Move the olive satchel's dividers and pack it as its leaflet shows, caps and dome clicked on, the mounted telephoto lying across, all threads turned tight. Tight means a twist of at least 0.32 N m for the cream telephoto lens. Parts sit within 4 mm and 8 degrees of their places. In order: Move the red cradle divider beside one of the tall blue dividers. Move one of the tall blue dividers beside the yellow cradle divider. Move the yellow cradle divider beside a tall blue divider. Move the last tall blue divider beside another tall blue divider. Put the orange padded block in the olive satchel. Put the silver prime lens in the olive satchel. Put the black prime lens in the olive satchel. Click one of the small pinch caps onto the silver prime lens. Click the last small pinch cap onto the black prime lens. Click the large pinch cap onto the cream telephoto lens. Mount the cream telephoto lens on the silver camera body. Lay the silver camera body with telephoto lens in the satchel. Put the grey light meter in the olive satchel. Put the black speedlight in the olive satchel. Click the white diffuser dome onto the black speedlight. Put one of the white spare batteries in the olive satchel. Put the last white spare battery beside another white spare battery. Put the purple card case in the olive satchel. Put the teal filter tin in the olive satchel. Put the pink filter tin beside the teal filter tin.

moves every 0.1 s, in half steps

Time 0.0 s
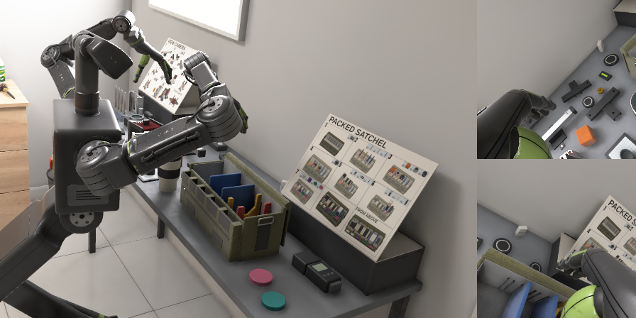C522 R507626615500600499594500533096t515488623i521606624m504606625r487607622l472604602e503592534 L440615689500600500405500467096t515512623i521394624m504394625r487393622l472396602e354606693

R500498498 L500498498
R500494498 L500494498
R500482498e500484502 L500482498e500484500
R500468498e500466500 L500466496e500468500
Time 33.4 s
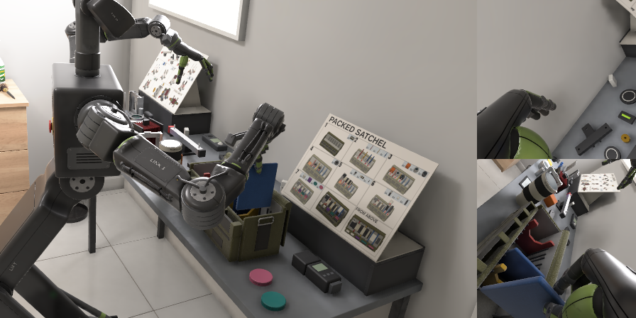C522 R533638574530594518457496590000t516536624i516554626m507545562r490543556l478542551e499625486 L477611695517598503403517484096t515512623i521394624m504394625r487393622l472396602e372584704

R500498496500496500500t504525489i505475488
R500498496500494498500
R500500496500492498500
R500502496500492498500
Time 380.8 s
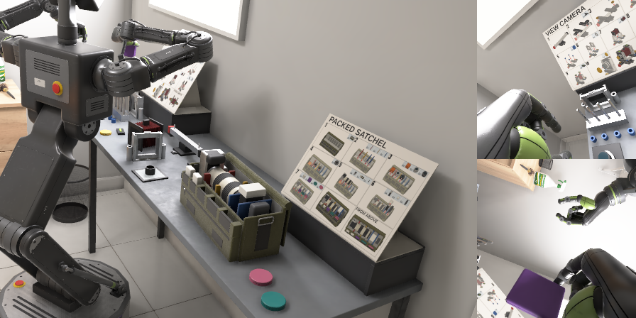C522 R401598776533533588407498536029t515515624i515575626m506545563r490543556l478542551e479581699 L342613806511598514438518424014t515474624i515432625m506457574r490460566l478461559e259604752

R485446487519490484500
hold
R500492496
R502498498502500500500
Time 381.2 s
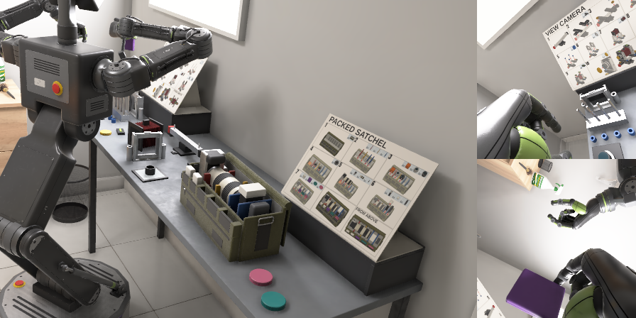C522 R400593776531526591405501532029t515515624i515575626m506545563r490543556l478542551e478578698 L343613806511598514438518424014t515474624i515432625m506457574r490460566l478461559e259604752

hold
R502498496500500500500
hold
hold
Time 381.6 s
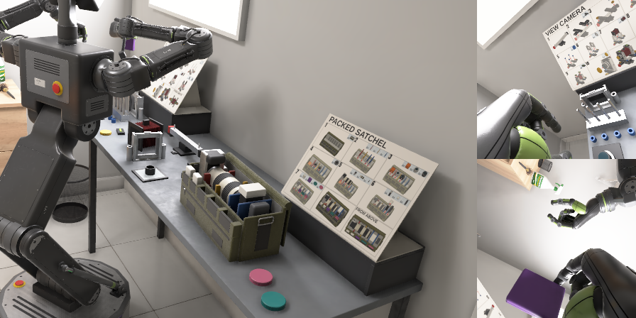C522 R400593776531526591405501532029t515515624i515575626m506545563r490543556l478542551e479578697 L343613805511598514438518424014t515474624i515432625m506457574r490460566l478461559e259604752

B498498498
B493490490
B486480479
Rt503519497 B479470468
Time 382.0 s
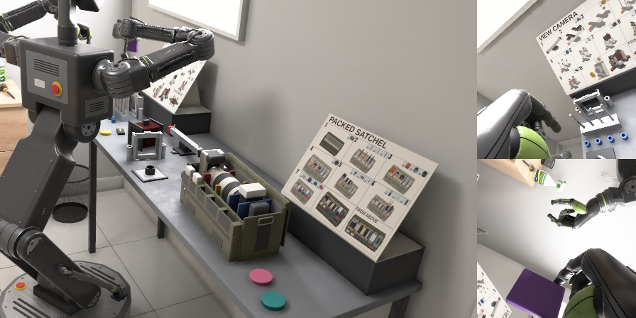C522 R406593769535526590407501536029t515515624i515575626m506545563r490543556l478542551e482578689 L350614801512598513435517426014t515474624i515432625m506457574r490460566l478461559e263604751

B472461460
B467454453
B464451448
B462449446
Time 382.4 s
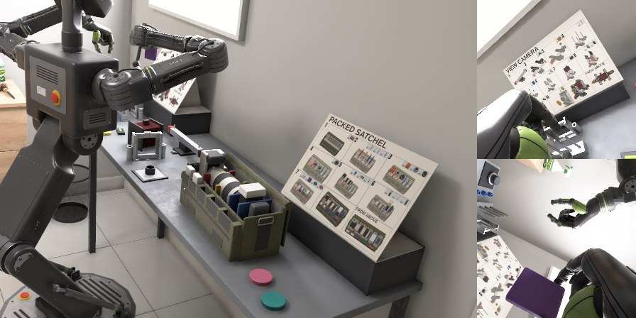C522 R431593737548526584413500549029t516515624i515575626m506545563r490543556l478542551e492578652 L380613777513598512424518437014t515474624i515432625m506457574r490460566l478461559e284604743

R494500503t500518497 B462450446
B465453449
B468457454
B473463461
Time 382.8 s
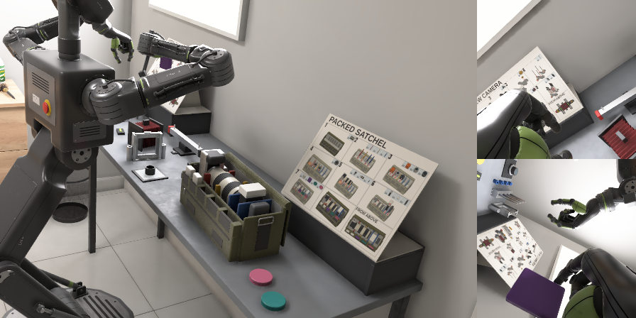C522 R449593704560526576421500562029t516515624i515575626m506545563r490543556l478542551e497578610 L405613752515598509416518448014t515474624i515432625m506457574r490460566l478461559e306604731

B480471470
B487481480
B495492491
B498493494
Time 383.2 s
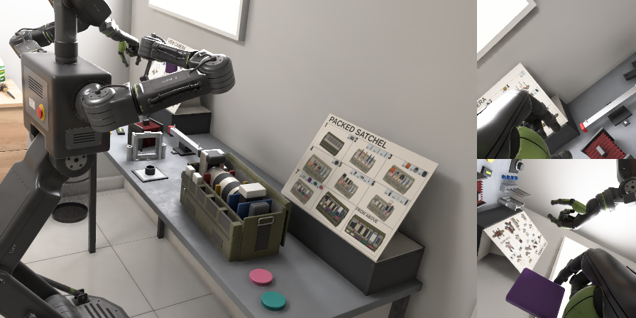C522 R454592692563526573424500566029t516515624i515575626m506545563r490543556l478542551e497578592 L413612741515598509414518453014t515474624i515432625m506457574r490460566l478461559e315604725

B497485487
B494472476
B491460466
B488450458
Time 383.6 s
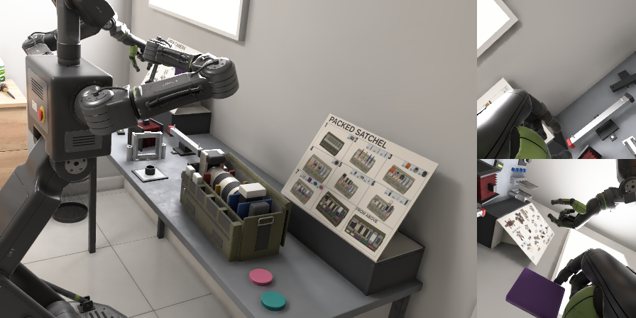C522 R467593675569526567430501572029t516515624i515575626m506545563r490543556l478542551e501578573 L429613728516598507410518460014t515474624i515432625m506457574r490460566l478461559e328604720

B485443451
B484439448
B484439447
B485440448
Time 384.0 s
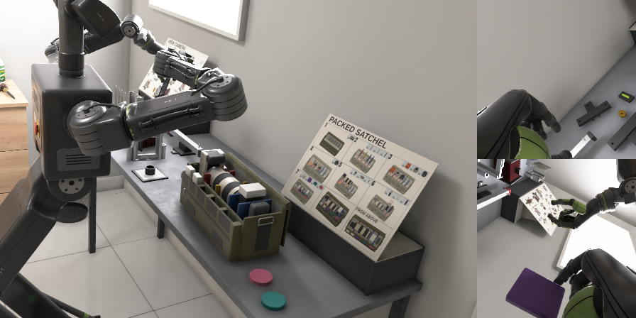C522 R486593636579526556442500582029t516515624i515575626m506545563r490543556l478542551e504578532 L457613693517598505405518475014t515474624i515432625m506457574r490460566l478461559e354604702

B486444451
B487450457
B490459464
B493470474
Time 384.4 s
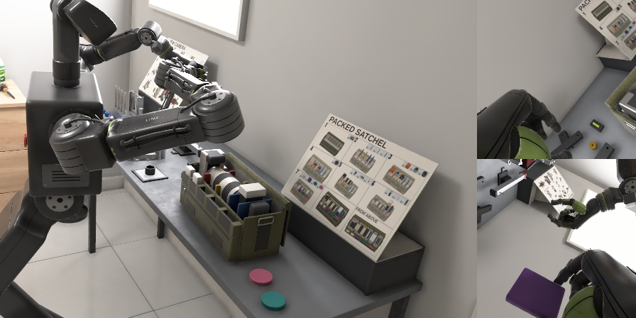C522 R497593603585526546452500588029t516515624i515575626m506545563r490543556l478542551e502578497 L475613664517598503402518486014t515474624i515432625m506457574r490460566l478461559e375604685

Rt500518497 B496482484
hold
hold
hold
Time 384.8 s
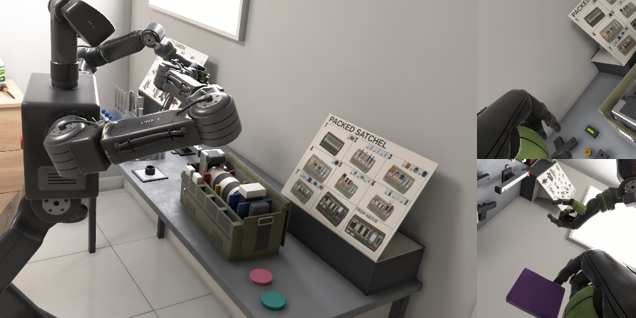C522 R498593600586526544454501589029t515515624i515575626m506545563r490543556l478542551e501578489 L477613662517598502402517488014t515474624i515432625m506457574r490460566l478461559e380604680

hold
hold
hold
hold
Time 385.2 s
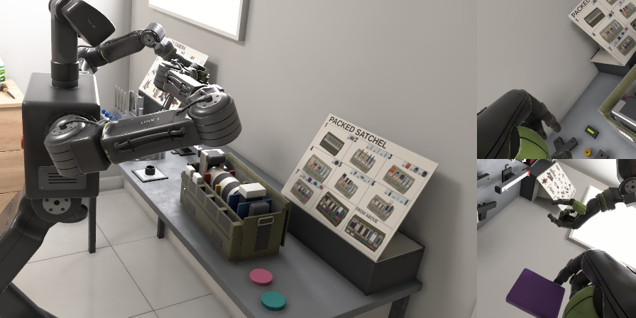C522 R498593599586526544454500589029t515515624i515575626m506545563r490543556l478542551e501578489 L477613660518598502402518488014t515474624i515432625m506457574r490460566l478461559e380604681

hold
hold
hold
R498522496
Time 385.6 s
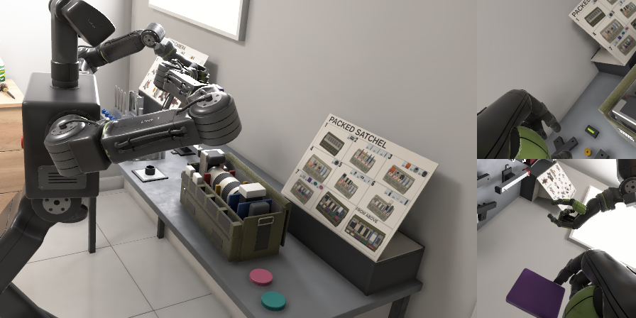C522 R498593600586526544454501589029t515515624i515575626m506545563r490543556l478542551e501578489 L477613661517598502402518488014t515474624i515432625m506457574r490460566l478461559e380604681

R499550494
R499576494
R497592494
R496600496500502500500
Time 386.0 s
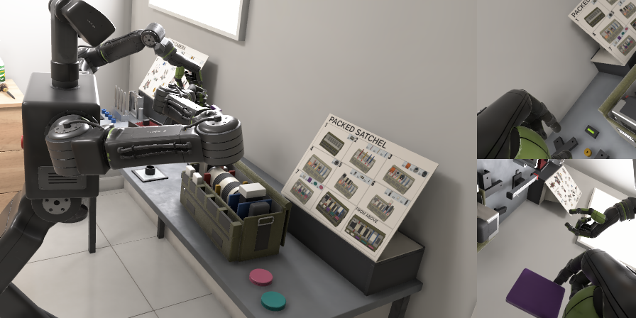C522 R498611599586526544454501589029t515515624i515575626m506545563r490543556l478542551e504590490 L477613661517598502402518488014t515474624i515432625m506457574r490460566l478461559e380604681

R496602496e513578515
R496604496e507580513
R497604494e503586506 Le500500500
R497604494500502500500e500588502
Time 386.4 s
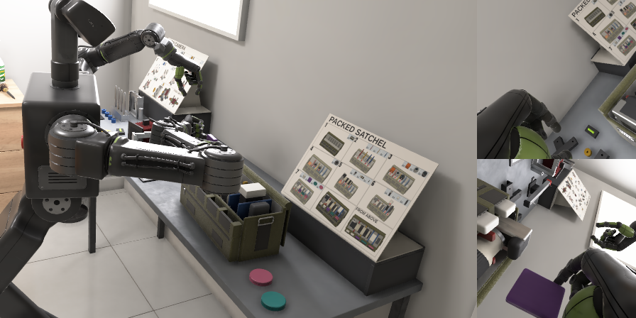C522 R497634599586526543455501589029t515515624i515575626m506545563r490543556l478542551e506608492 L477613661518598502402518488014t515474624i515432625m506457574r490460566l478461559e380604681

R499600494e494584499
R498590496e490574499
R496574496e490556497
R498542496
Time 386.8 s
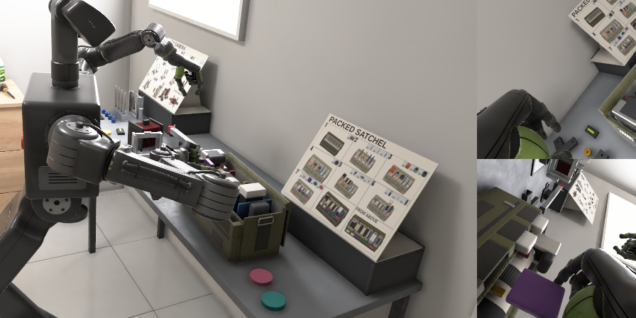C522 R497652598587526543456501590029t515515624i515575626m506545563r490543556l478542551e504624492 L477613661518598502402518488014t515474624i515432625m506457574r490460566l478461559e380604681

R498514498
hold
hold
R498510502500496498500
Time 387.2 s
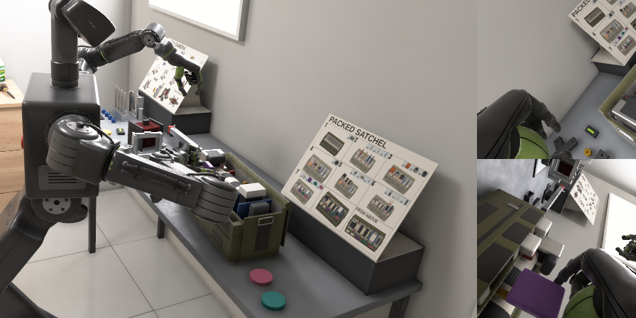C522 R497653599586526543455501589029t515515624i515575626m506545563r490543556l478542551e504625492 L477613661518598502402518488014t515474624i515432625m506457574r490460566l478461559e380604681

R496524506500490496500
R496536502
R498540498
R498540498
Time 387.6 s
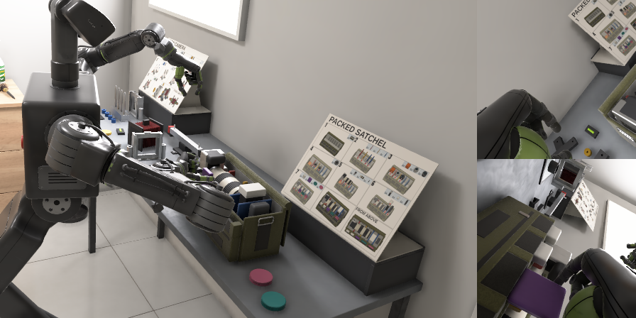C522 R497660600585524547452501588029t512515624i515575626m506545563r490543556l478542551e503630491 L477613661517598502402518488014t515474624i515432625m506457574r490460566l478461559e380604681

R498540498
R498534498
R498524498
R496514496
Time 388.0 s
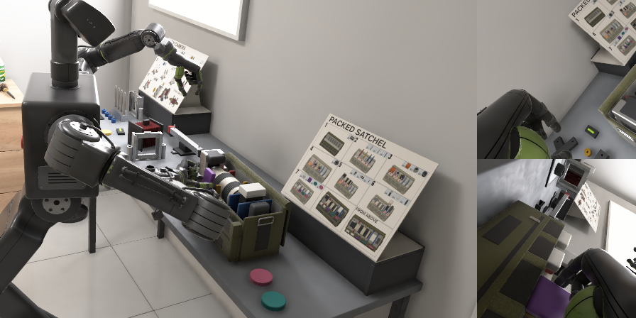C522 R497666600585524546452501588029t512516624i515575626m506545563r490543556l478542551e501635490 L477613661517598502402518488014t515474624i515432625m506457574r490460566l478461559e380604681

Rt505518497
hold
hold
hold
Rt506518497
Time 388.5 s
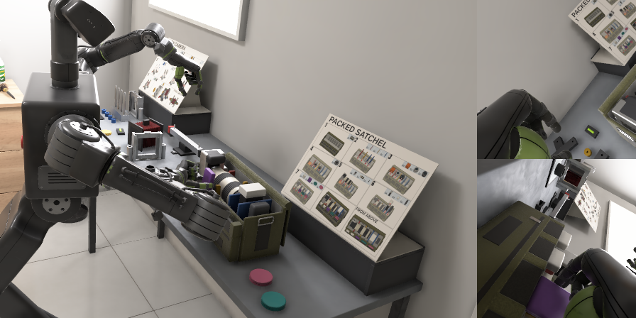C522 R497666600585524547452501588029t512516624i514575626m506545563r490543556l478542551e501635490 L477613661518598502402518488014t515474624i515432625m506457574r490460566l478461559e380604681

hold
hold
R496498496
R496490496e508482505
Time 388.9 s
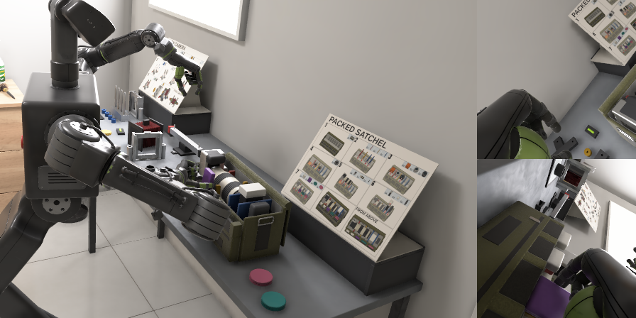C522 R497666600585524547452501588029t513516624i515575626m506545563r490543556l478542551e501635490 L477613661517598502402518488014t515474624i515432625m506457574r490460566l478461559e380604681

R496482498e507480507
R498478498
hold
hold
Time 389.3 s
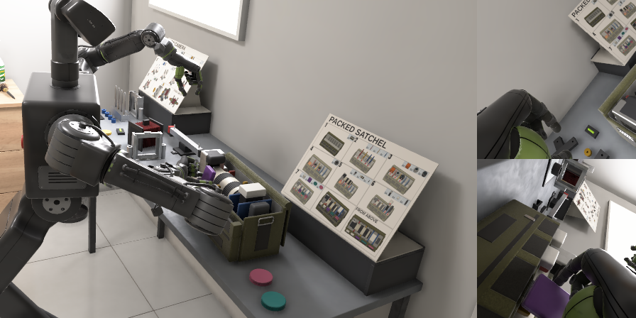C522 R496663600585525546452502588029t517516624i515575626m506545563r490543556l478542551e502632491 L477613661517598502402518488014t515474624i515432625m506457574r490460566l478461559e380604681

R498496498
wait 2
R498498498503500492500
R498500498503500484500
R500500498504502480500
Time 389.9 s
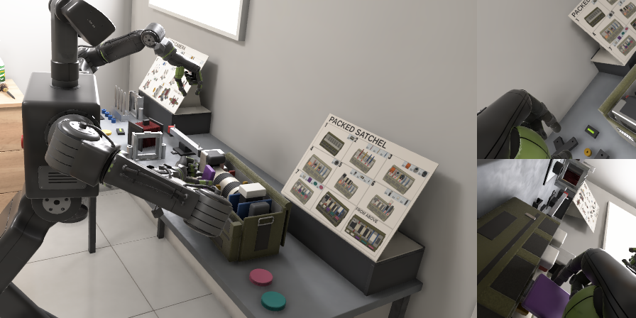C522 R496663600586520547452503588029t517516624i515575626m506545563r490543556l478542551e502633491 L477613661517598502402518488014t515474624i515432625m506457574r490460566l478461559e380604681

R500500500504502480500
R498500500506500480500
R498500500506500482500t500518497
R498500498503500488500
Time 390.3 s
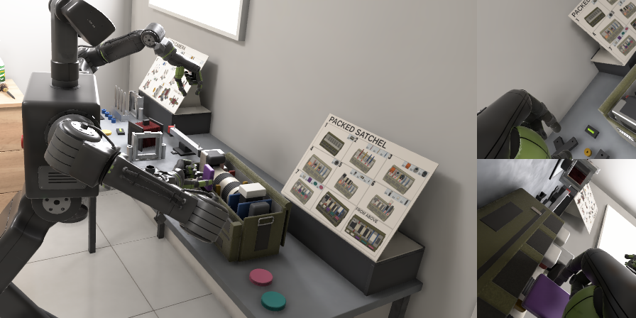C522 R497663600588506546453507588029t517516624i515575626m506545563r490543556l478542551e500637492 L477613661517598502402518488014t515474624i515432625m506457574r490460566l478461559e380604681

hold
hold
hold
R500504498
R500508498
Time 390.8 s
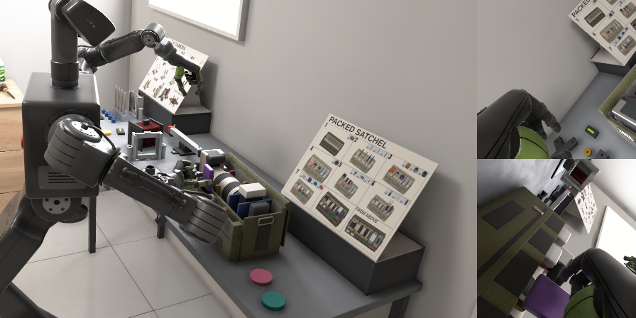C522 R497663600588504547453507588029t516516624i515575626m506545563r490543556l478542551e500638492 L477613661518598502402518488014t515474624i515432625m506457574r490460566l478461559e380604681

R498510498
R498512498
R500512498e500502504
R500512498
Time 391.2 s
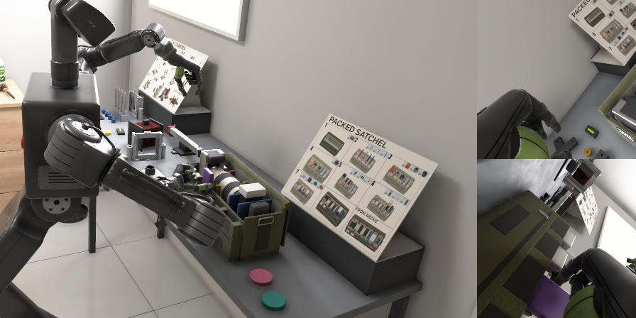C522 R497666600588504547453507588029t516516624i515575626m506545563r490543556l478542551e499640492 L477613661517598502402518488014t515474624i515432625m506457574r490460566l478461559e380604681

R498510498
R498512496
R500512496
R500510498
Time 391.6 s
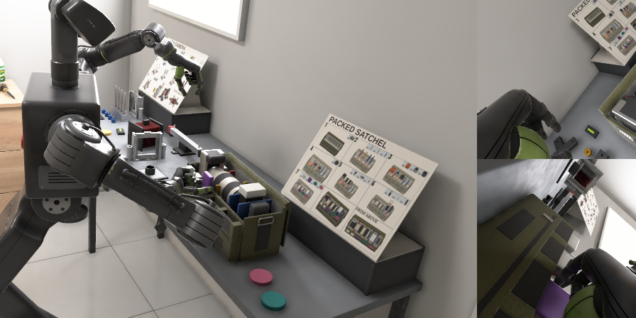C522 R497669600588504547453507588029t516516624i515575626m506545563r490543556l478542551e498641492 L477613661517598502402518488014t515474624i515432625m506457574r490460566l478461559e380604681

R500508498
R500508498
R500506498t499518497i502482496
hold
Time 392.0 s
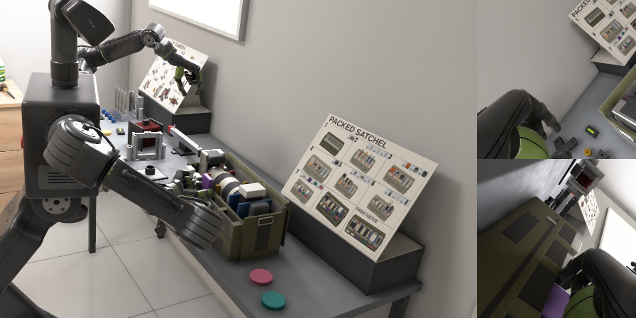C522 R497671600588504547453507588029t516516624i515575626m506545563r490543556l478542551e498642492 L477613661518598502402518488014t515474624i515432625m506457574r490460566l478461559e380604681

hold
hold
Rt501513498i502486497
Rt500505500i500495500
Rt500499500i500501500
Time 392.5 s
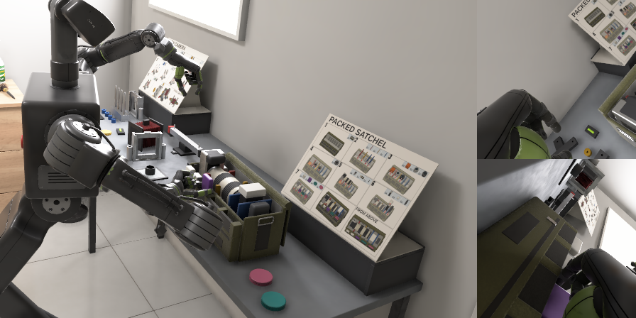C522 R497671600588504547453507588030t514515624i515575626m506545563r490543556l478542551e498642492 L477613661517598502402518488014t515474624i515432625m506457574r490460566l478461559e380604681

Rt500497500i500503500
Rt500495500i500505500
Ri500507500m500499505r500500503l500498504
Rt501498500i501507500m500498507r500499504l500499503
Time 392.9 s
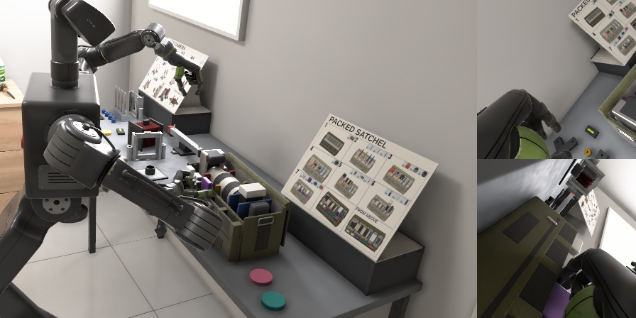C522 R497671600588504547453507588036t514510624i514580626m506544564r490543557l478541552e498642492 L477613661517598502402518488014t515474624i515432625m506457574r490460566l478461559e380604681

Rt501501500m500498508r500498507l501498506
Rm500500506
Rm500501504r499501503l500500503
Rt500501500i500503499r500500502l500500502
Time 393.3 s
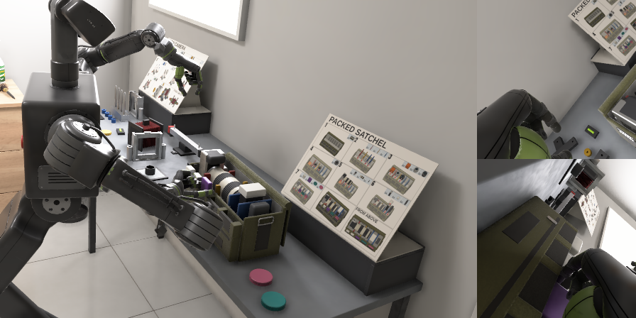C522 R497671600588504547453507588036t515511624i515582626m506543573r490541563l479539557e498642492 L477613661518598502402518488014t515474624i515432625m506457574r490460566l478461559e380604681

Rr500500502l500500502
R494498497m500500501r500499502
R483494491i501502500
R471484484
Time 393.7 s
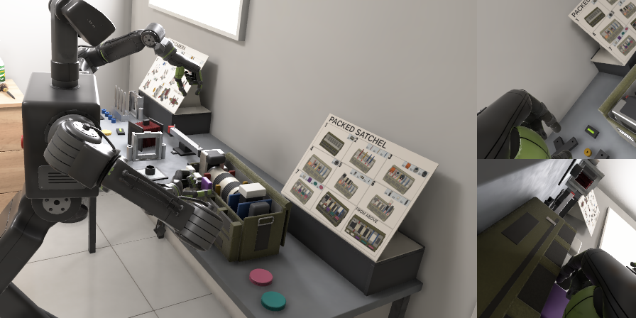C522 R496671599588504547453507588037t515511624i515584625m506544574r490541565l478539559e498643491 L477613661517598502402518488014t515474624i515432625m506457574r490460566l478461559e380604681

R466466479i500499501e504492498
R466452479i500498501e508484503
R469444481i499498500e510480505
R475444486
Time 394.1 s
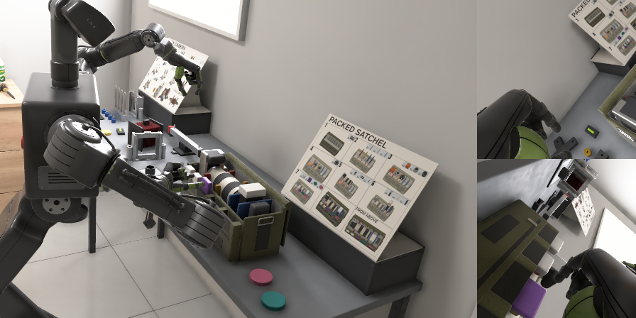C522 R489662596588504547453507588036t515512624i515583626m506544574r490541566l478539559e499640491 L477613661518598502402518488014t515474624i515432625m506457574r490460566l478461559e380604681

R485464491
R494484496
hold
hold
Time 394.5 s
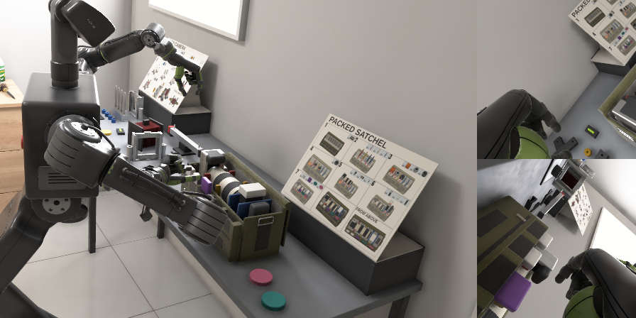C522 R487657595588504547453507588036t515512624i515582625m506544574r490541566l478539559e500638491 L477613661517598502402518488014t515474624i515432625m506457574r490460566l478461559e380604681

hold
Rt500498500i501503501m500500504
Rt500490501i503511502m499503522
Rt500482500i505515501m498525542
Rt500480499i506519498m499549544
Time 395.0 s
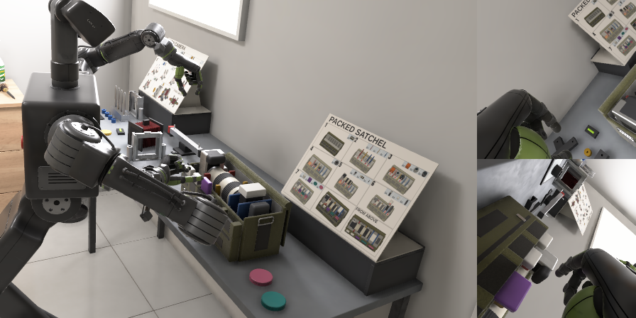C522 R487657595588504547453507588062t515498625i519596627m504555608r490541566l478539559e500638491 L477613661518598502402518488014t515474624i515432625m506457574r490460566l478461559e380604681

Rt500486497i506513497m501557527
Rt500493498m502537508
Rm501519500
hold
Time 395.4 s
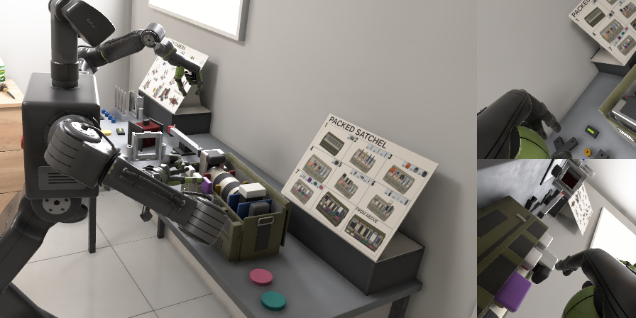C522 R487657595588504547453507588096t515488623i523603625m506604625r490541566l478539559e500638491 L477613661517598502402518488014t515474624i515432625m506457574r490460566l478461559e380604681

hold
hold
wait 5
R499500494500502502500t500502501i501500500m500498501
R498504476507510509500t500510501i501491500m500488500
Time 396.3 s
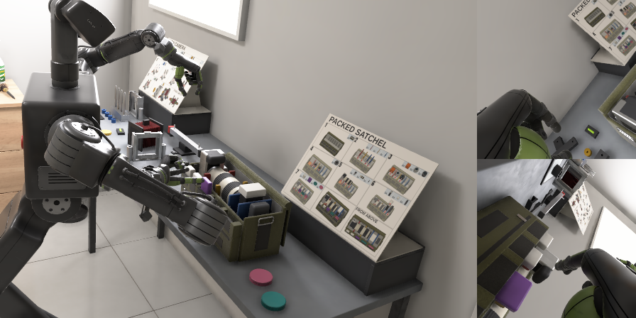C522 R487658594589505545454506589096t515489623i524602626m506605625r490541566l478539559e500639491 L477613661517598502402518488014t515474624i515432625m506457574r490460566l478461559e380604681

R496510455513520513500
R495512443517524517500t500507501i500496500m500496500
R497512440518526520500t500504500i500499499m500497500e472540470
R497514440518526520500t500506501i500499500m500496500
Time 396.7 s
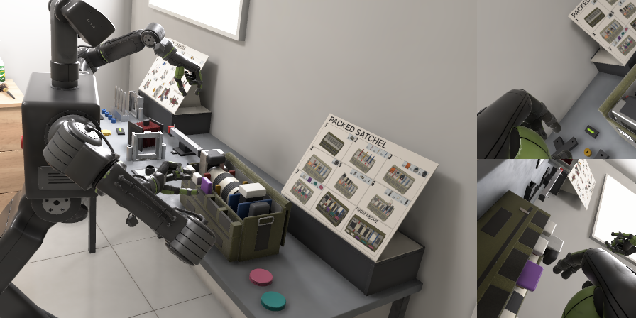C522 R487661582595513530471490595080t515499624i524594626m506595625r490541566l478539559e494647485 L477613661518598502402518488014t515474624i515432625m506457574r490460566l478461559e380604681

R497514442519526518500t500502500m500497500
R497514440519526518500t500506500i500498500m500497500
R497514442518526520500t500499500i499500500m500501500e468530471
R501512442516526519500e472524474
